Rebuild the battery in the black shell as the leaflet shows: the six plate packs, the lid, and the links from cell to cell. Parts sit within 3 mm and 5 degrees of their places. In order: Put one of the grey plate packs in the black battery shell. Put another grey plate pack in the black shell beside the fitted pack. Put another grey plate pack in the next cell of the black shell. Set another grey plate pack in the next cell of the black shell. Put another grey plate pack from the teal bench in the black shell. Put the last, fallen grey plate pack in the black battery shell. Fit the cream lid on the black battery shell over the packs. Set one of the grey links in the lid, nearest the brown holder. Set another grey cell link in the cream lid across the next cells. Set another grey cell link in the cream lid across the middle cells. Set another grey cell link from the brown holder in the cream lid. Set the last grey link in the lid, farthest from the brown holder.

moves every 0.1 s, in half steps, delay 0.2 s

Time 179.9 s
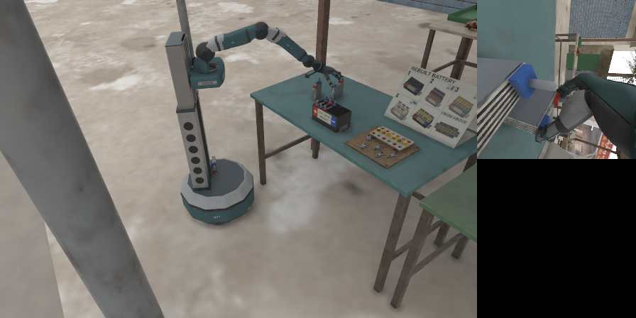C538 R638750748555568451567499574090t514494624i519601625m504598625e522658746

Rt500512502i503490502m500498501
Rt500514502
Rt500511502i502492502
Rt500503501i501497501m500500499
Rt500499500i500501500m500501500
Rt500497500i500503500m500504500
R500504503t501496499i500504499m500506500
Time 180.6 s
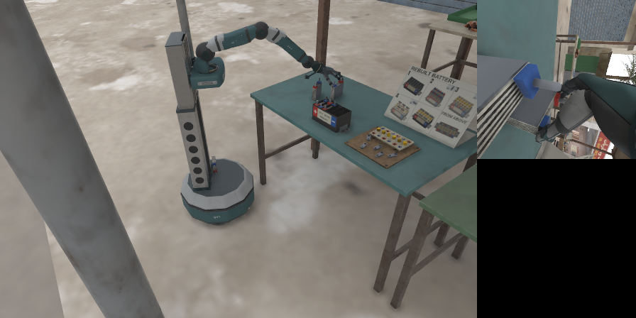C538 R638750749557566451566499575091t513493624i520601625m504597625e522658746

R500502500t503494499i501505499m500508500
Ri501503500
Rt501498500
Ri501498501
Rt500501501
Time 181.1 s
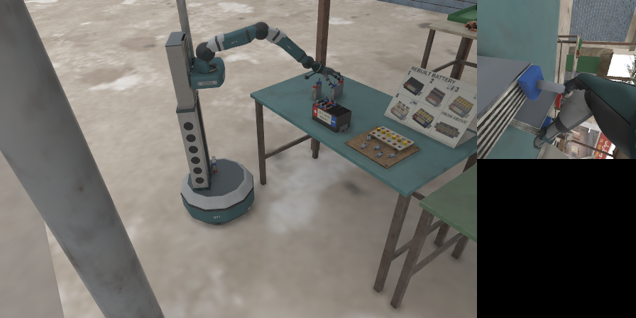C538 R638751749556567451566500575096t515487623i520608623m504606626e522658746

R500496500
R500488500
R500478500
R500464500
R500456500
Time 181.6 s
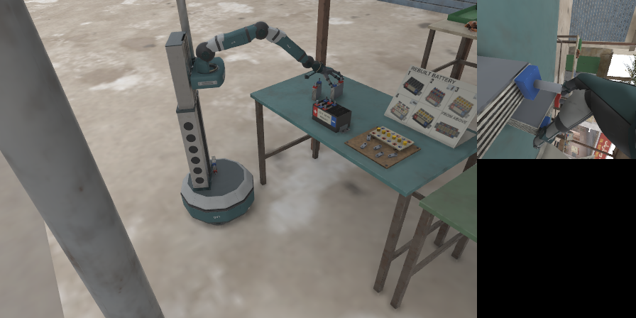C538 R638749749556567451566500575096t515488623i521605624m504607626e522657746

R500460500
R500472500
R502484499
hold
hold
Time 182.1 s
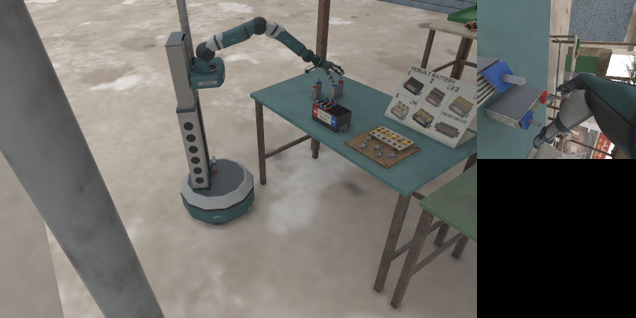C538 R638740749556567451566500575096t515487623i521605624m504607626e520651746

hold
R500494500508506501500t500512502i500488501m501488500
R502486499520514503500
R502474496538526504500t500514501i500488500m500489500
R504464495554538505500t500510500i500489500m500489500
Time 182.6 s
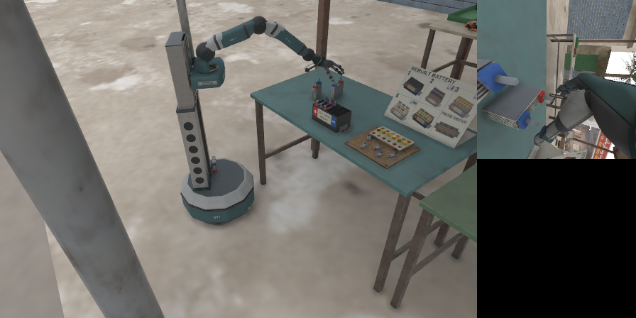C538 R638738749553571453569495572084t515497625i521595626m504597626e520650745

R504462492565546507500t500509500i500488500m500488500
R506466491573552509500t500510500i500489500m500488500
R505474489575556507500t500510500i500496500m500495500
R503486490575556507500i500496500m500495500
R503498490574556506500t500500499i500496499m500497499
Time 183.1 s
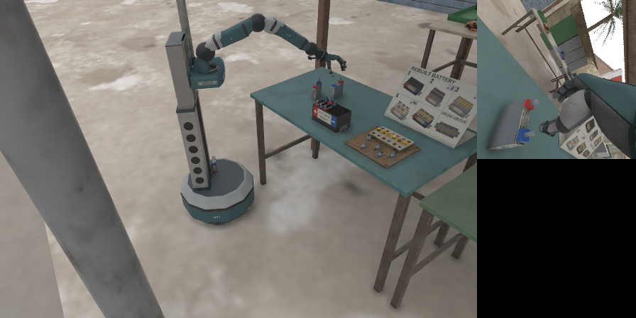C538 R639730748535592482591471529055t515511625i521580626m504582626e518646743

R502508489572556504500t500508499i500490499m500493499
R499518488574556503500t500503500i500498500m500498500
R499524488572556504500t500511499i500495500m500497500
R499524491564550503500t500497500i500505500m500501500
R500524493551540502500
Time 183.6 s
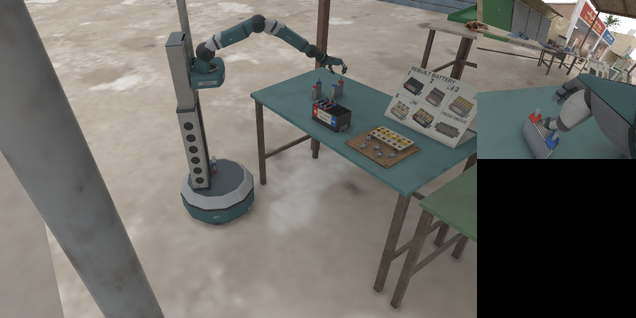C538 R639732747534589531589480459040t515519624i521573625m504576625e518647740

R498528494531524502500
R499528496516512501500t500498500m500501500
R500516497
hold
hold
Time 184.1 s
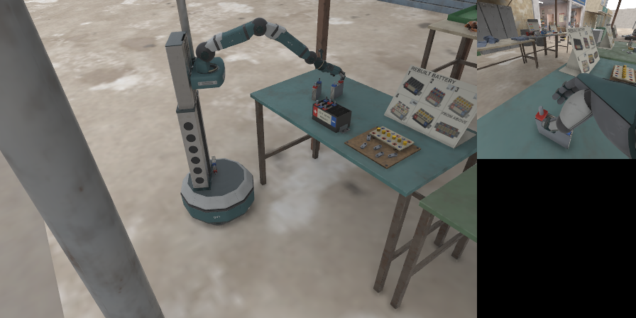C538 R639739747543576549575500434046t515517624i521577625m504577625e520651739

R499510498
R499520498
R500532500
R500540500
R500546500
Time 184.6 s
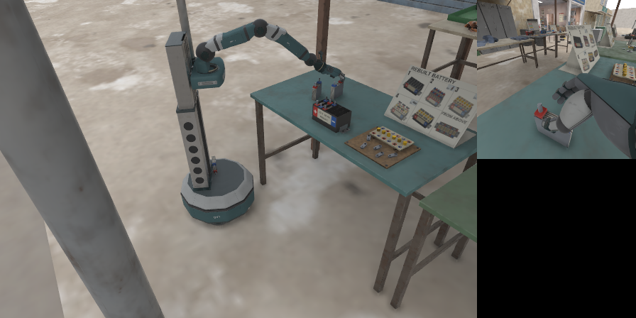C538 R639742747543576549575500434046t515517624i521577625m504577625e521653739

R502546499
R499538498
R499524498
R499510498
hold
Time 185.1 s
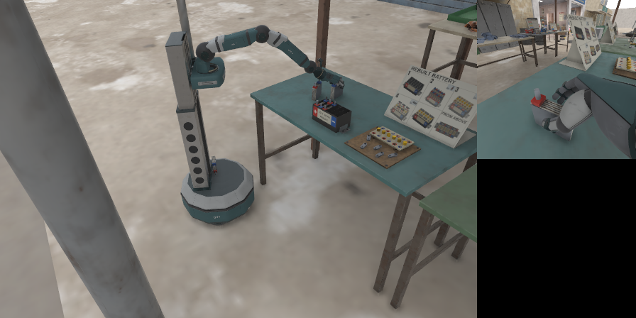C538 R639753747543576549575500434046t515517624i521577625m504577625e523661739

hold
Rt500505500i500496500m500495500
R500500500
Rt500505500i500496500m500495500
Rt500504500i500496500m500495500
Rt500504500i500496500m500496500
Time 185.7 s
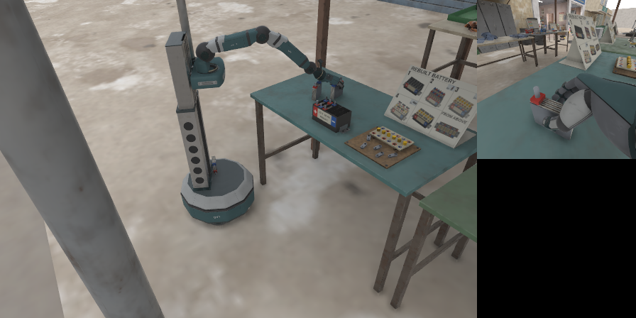C538 R639754747543576549575500434038t515521624i521574625m504573625e523662739

Rm500495500
Rt500504500i500496500m500496500
Rt500504500m500495500
Rt500504500i500496500m500501500
R500500500t499500500i500501500m500499500
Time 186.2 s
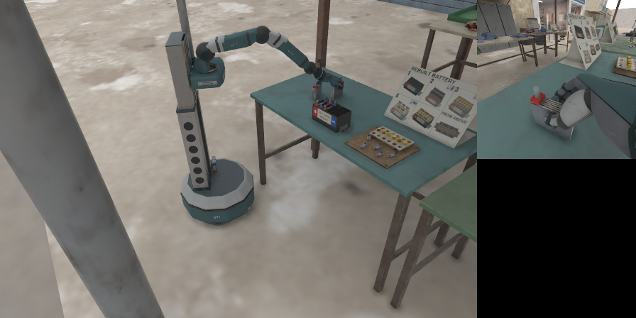C538 R639754747543576549575500434027t516526624i521569625m504567625e523662739

Rt500510498i500495499m500496499
R501500502t502520493i499488496m500492497
Rt503527490i499483495m500490496
hold
R500498500498498501500t502526490i500483495m500489496
R500498500495496504500
R503498500489492508500
R504498502482484513500
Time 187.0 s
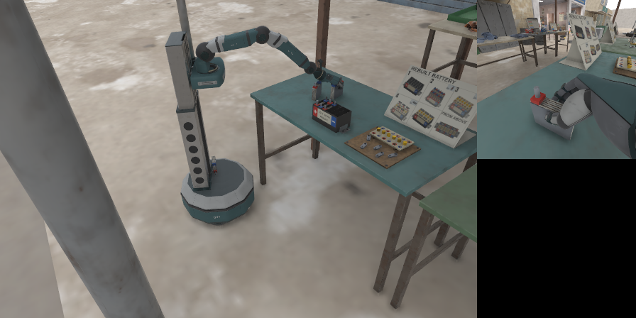C538 R639754747543576549575500434022t516529624i521567625m504566625e523662739

R504496505477480517500
R504496505477478517500
R502498506481480514500
R501498504487486509500
R500500503492492506500
